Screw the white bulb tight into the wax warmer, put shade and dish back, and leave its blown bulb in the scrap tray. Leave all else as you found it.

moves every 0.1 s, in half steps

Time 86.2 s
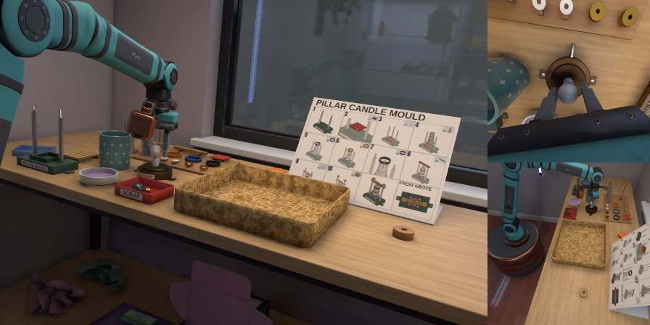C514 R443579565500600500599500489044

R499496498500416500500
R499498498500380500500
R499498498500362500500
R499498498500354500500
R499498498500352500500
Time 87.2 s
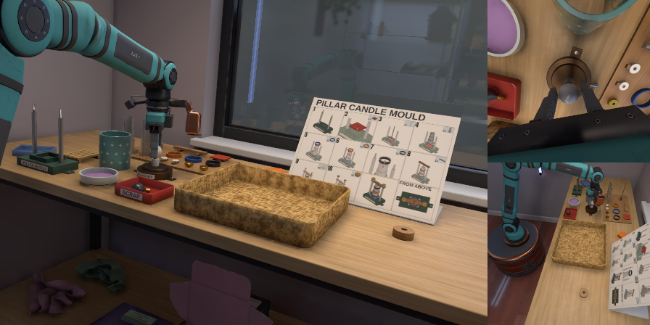C514 R443579565500600500487500599044

R501498497500352500500
R501498497500352500500
R499498498500350500500
R499496498501350502500
R499496498501350502500
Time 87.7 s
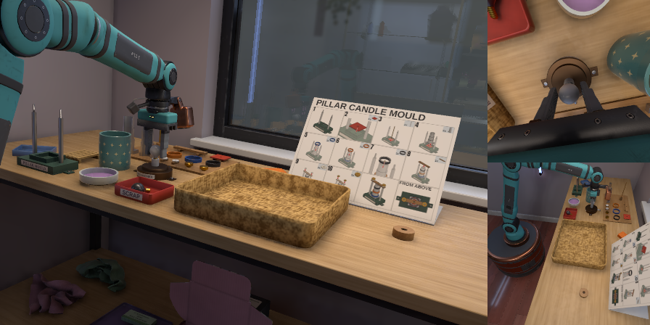C514 R443579565501600500412500548044

R499496498501352502500
R499498498500352500500
R499498498500352500500
R499498498500350500500
R501498497501350502500
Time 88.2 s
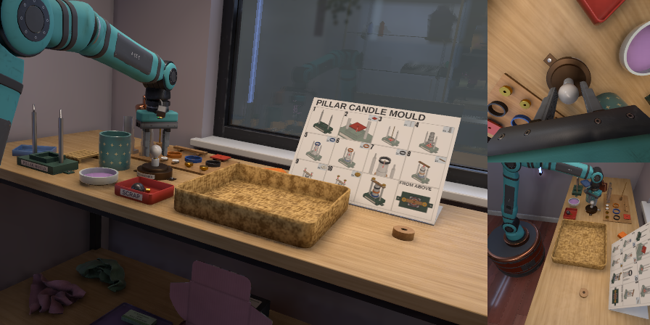C514 R443579565500600500420500440044

R501498497501350502500
R501498497501352502500
R499496498500358500500
R499496498500388500500
R499496498500424500500
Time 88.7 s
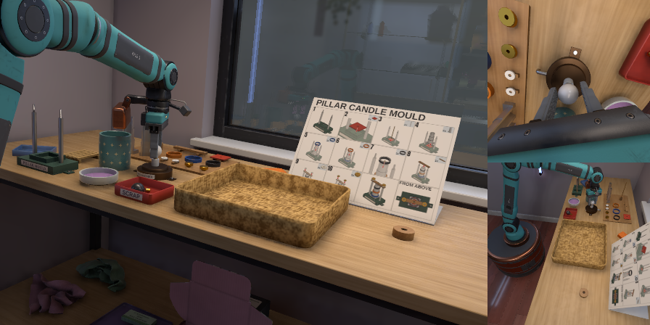C514 R443579565500600500507500400044

R499498498500460500500
hold
hold
R501498497500500500479
hold
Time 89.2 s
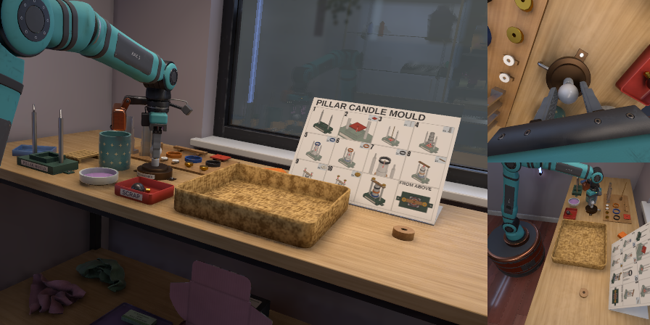C514 R443579565500600500525500403035

hold
hold
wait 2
R501498497500544500500
R501498497500586500500
R501498497500624500500
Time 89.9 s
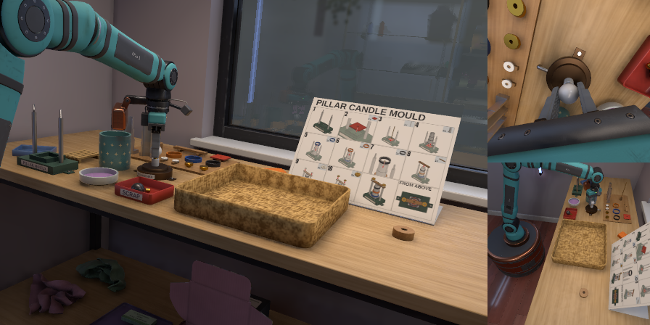C514 R443579565500600500507500400033

R501498497500640500500
R501498497500648500500
R501498497500650500500
R501498497500650500500
R501498497500650500500
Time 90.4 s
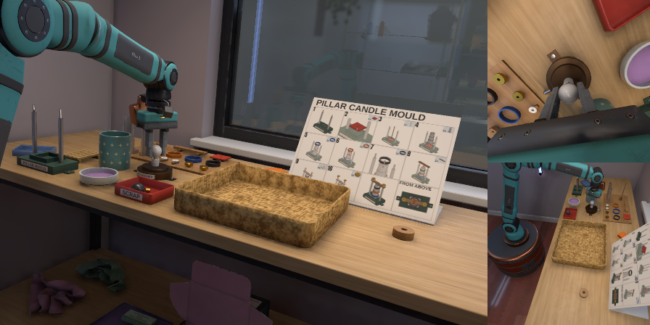C514 R443579565499600500420500440033

R501498496500650500500
R501498496500650500500
R501498496500650500500
R501498496500650500500
R501498496500650500500
